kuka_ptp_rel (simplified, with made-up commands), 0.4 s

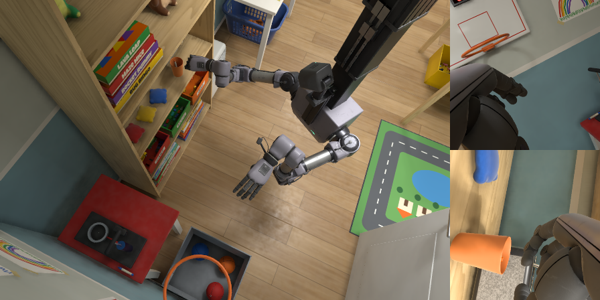R joints 29 54 120 -4 -107 -15, 419 -616 326, -17 -84 -52, 96 -26 11, 11, tips 16 28 109, 22 65 109, 5 44 74, -11 40 66, -27 38 59. L joints 76 -10 101 157 110 -168, 626 127 481, 52 -2 -86, -80 -37 -47, 96, tips 15 12 123, 26 -105 124, 5 -106 125, -16 -106 122, -40 -102 103. Torso joints 298. Base. Camera 941 339 1639, -27 -30 -92, -83 56 6

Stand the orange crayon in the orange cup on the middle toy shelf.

R: PTP_REL {A1 0.43, A2 -1.40, A3 2.53, A4 -1.49, A5 -2.69, A6 -1.36}
